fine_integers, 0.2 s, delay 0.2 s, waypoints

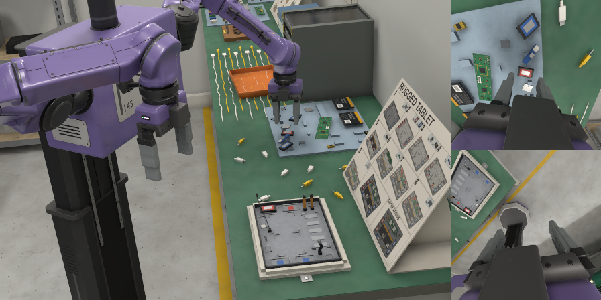R 369 -248 333, 0 0 -100, 0 -100 0, 94. L 245 508 58, 0 0 -100, -97 -25 0, 48. Base. Camera 1003 -1065 882, -47 75 -46, 87 49 -8
36947,-24827,33310,-31404,-22,-22,9400,24544,50823,5830,24851,-19195,23,4815,0,0,0

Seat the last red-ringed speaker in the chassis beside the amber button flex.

36925,-24823,33307,-31400,-17,-22,9400,24549,50829,5118,24850,-19197,20,4515,2,2,1
